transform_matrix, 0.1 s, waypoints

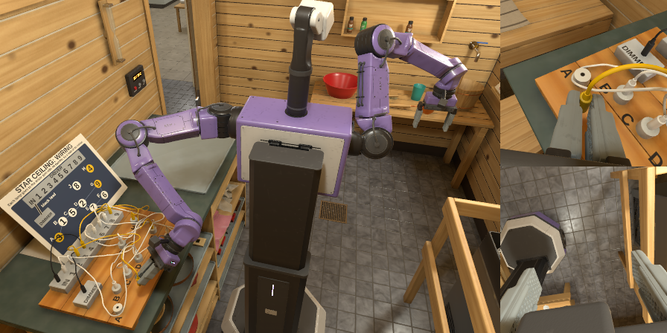R 348 -472 361, 0 0 -100, 0 -100 0, 94. L -369 374 116, -63 53 -57, 64 76 0, 11. Base. Camera -877 -84 1023, 76 19 -62, 24 -97 1
right matrix: 1.000 0.001 0.000 0.348 0.001 -1.000 -0.001 -0.472 0.000 0.001 -1.000 0.361; gripper: 0.094
left matrix: -0.439 0.645 -0.626 -0.369 0.369 0.764 0.529 0.374 0.819 0.001 -0.574 0.116; gripper: 0.011
base: 0.000 0.000 0.000

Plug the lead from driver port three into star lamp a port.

right matrix: 1.000 0.000 0.001 0.348 0.000 -1.000 -0.001 -0.473 0.001 0.001 -1.000 0.361
left matrix: -0.442 0.643 -0.625 -0.374 0.369 0.766 0.527 0.378 0.818 0.002 -0.576 0.114; gripper: 0.000
